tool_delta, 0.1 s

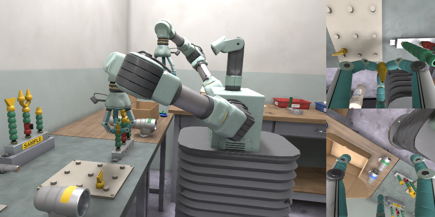R -5 50 1249, 0 100 0, -15 0 -99, 142, tips 0 -82 147, 71 41 147, -71 41 147. L -155 248 794, 0 100 0, -34 0 94, 20, tips 0 21 132, 14 -8 132, -14 -8 132. Base. Camera 384, 1 19 98, 100 -3 0

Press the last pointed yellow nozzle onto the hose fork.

R500500500500500500500 L486546449500500477485t500494497i492505495m509504495 B500500500
